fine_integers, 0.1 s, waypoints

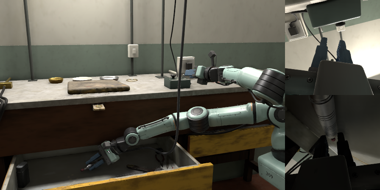R 643 -472 28, 80 -17 -58, -39 57 -72, 21. L 155 -505 409, 23 -97 -13, 91 17 37, 22. Camera 747 617 599, -29 -93 -23, -95 30 0
64348,-47240,2808,-9489,20722,-7103,2075,15517,-50459,40871,13257,11392,-7087,2200

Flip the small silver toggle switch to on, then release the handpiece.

64285,-47178,2356,-9459,20757,-7101,1937,13994,-53702,40662,9607,12985,-9033,2200
